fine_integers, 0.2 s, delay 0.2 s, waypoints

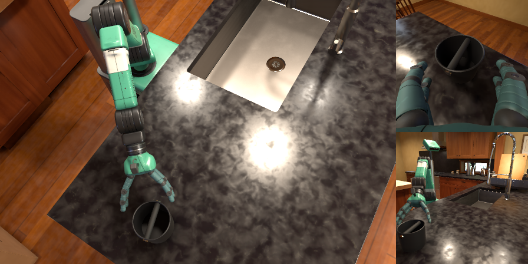R 509 -504 1010, 54 -61 -57, -75 -66 0, 126, tips 18 -74 147, 18 74 147, -18 74 147, -18 -74 147. Camera 848 -600 1991, -30 34 -89, 85 52 -9
50914,-50389,100953,22741,-10263,11843,12610,1842,-7385,14667,1842,7366,14673,-1842,7365,14673,-1842,-7367,14673

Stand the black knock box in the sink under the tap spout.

54698,-54329,97095,22565,-10171,12046,12610,1842,-7381,14668,1842,7362,14674,-1842,7362,14674,-1842,-7362,14675
